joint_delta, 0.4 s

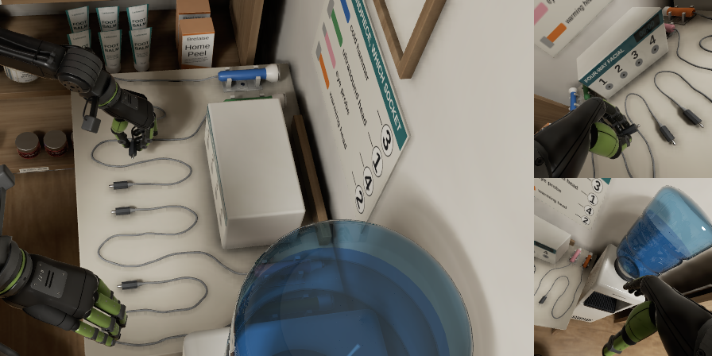R joints 109 18 -76 108 -104 103 -93, 426 3 377, 0 0 -100, 100 0 0, 96, tips 15 -12 123, 21 106 124, 4 106 125, -13 107 122, -28 104 102. L joints -17 69 11 106 57 -61 27, 406 481 65, -10 -6 -99, -97 -22 11, 8, tips 16 -37 123, 22 -62 126, 5 -59 125, -13 -57 122, -28 -57 109. Torso joints 435. Base. Camera 598 -342 1309, 6 53 -84, 99 8 12

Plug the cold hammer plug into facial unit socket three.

L799359271537245163948492t502480492i499515494m500505498r500501499l500499500 B500500500
